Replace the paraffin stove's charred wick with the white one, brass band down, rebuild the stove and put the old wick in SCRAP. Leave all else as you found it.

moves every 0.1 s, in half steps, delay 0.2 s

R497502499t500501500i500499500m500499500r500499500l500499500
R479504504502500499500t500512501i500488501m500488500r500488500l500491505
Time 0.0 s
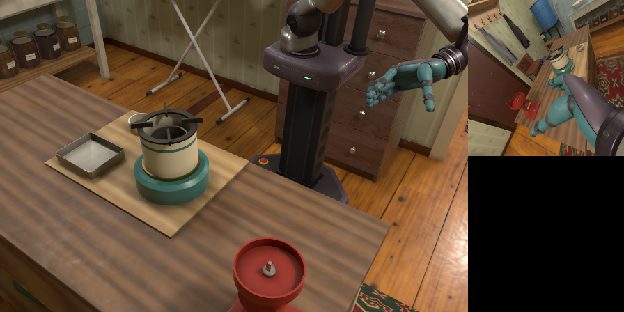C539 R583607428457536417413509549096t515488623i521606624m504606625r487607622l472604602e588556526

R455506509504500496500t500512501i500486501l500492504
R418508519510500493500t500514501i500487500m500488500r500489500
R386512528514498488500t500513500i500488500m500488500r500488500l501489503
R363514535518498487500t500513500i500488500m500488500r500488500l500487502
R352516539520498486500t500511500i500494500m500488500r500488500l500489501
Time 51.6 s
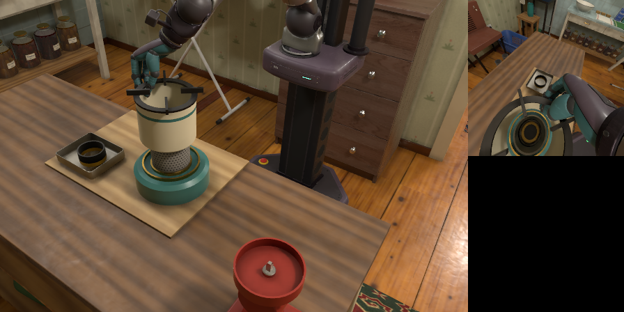C539 R443627465488592463415510552000t515538623i520552625m503553625r487549622l472550610e522548536

R498588501
R499574498
R501558497
R503540496
R504530498
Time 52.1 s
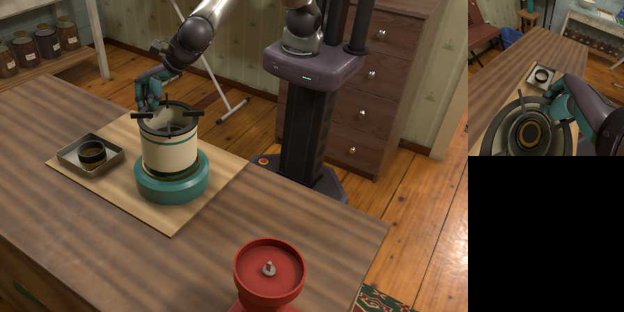C539 R443643465488592463415509551000t515538623i520552625m503553625r487549622l472550610e519552532

R496526500496500493500
R488524504495500489500
R487518504495500489500
hold
hold
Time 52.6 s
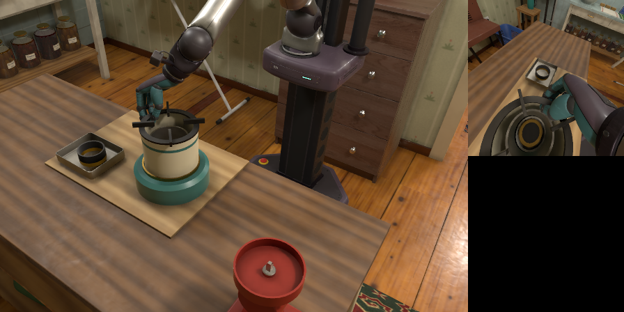C539 R443648465491592461415514551000t515538623i520552625m503553625r487549622l472550610e517553531

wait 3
Rt500511497i500493497m501495498
Rt500504499i500498499m500498499r500498499
R497500499t500499500i500501500m500501500r500501500l500501500
Rt500497500i500503500m500503500r500504500l500504500
R497500499500500500500t500496500i500505500m500505500r500504500l500505500
R499496498t500482500i500520500m500515499r500521500l500523500
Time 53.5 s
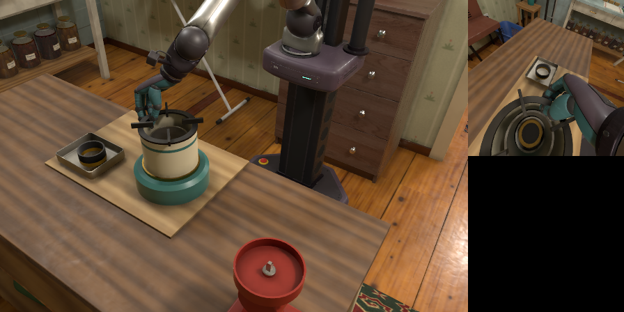C539 R443648465492592461415515551004t515536624i520554625m504555625r487550622l472552609e516553532

R499474498t500472500i500525500m500526500r499534500l501525501
R499446498t501468501i500532501m500529501r500538500l500535497e525470528
R500416500t500478500i500524500m501520501r501525499l498524496e533462539
R507398505m500515499r501512499l500514496
R530396519502500504500m500509499l501505498
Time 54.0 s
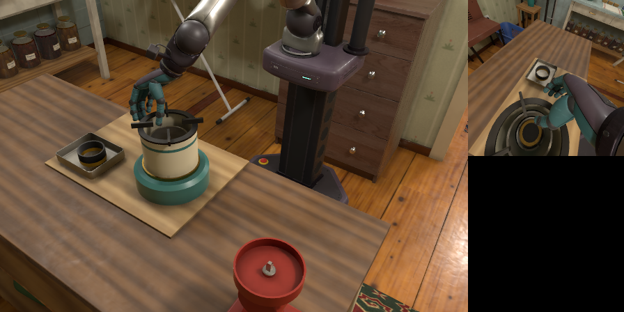C539 R443639466492592461415514551077t515499625i520593626m504589626r487594622l471594607e518551534

R556402535502500508500
R585420554504500512500
R606438568504500513500
R616452576504500513500
R619460577504500513500
